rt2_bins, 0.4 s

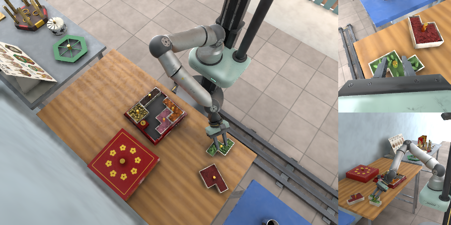R 451 383 62, 32 67 -67, 90 -43 0, 36. Base. Camera 835 353 1141, -30 -25 -92, -65 76 0

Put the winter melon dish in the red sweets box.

0 129 129 118 128 128 128 172 128 128 128
